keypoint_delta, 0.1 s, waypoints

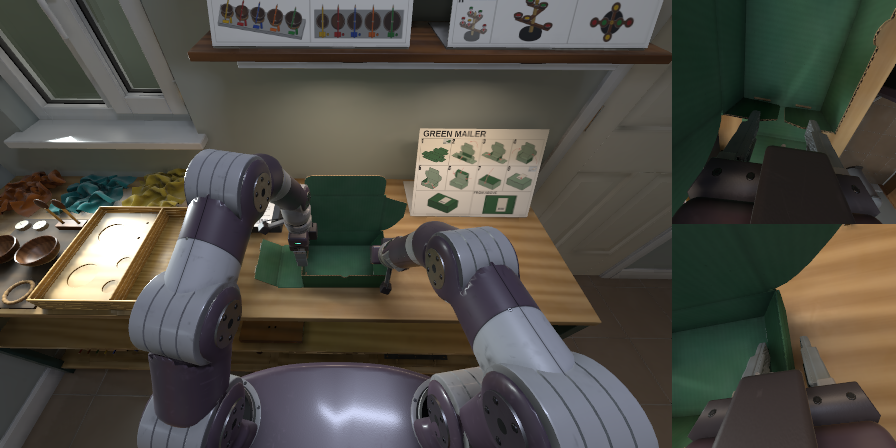R 140 707 469, -2 84 54, 100 2 1, 45. L -95 666 456, 1 100 1, 0 1 -100, 66. Base. Head 0 50. Camera 748, 0 76 64, 100 0 0

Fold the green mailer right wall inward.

R501505496542495510465492509 L501509499499500496499499505 B500500500 E499500
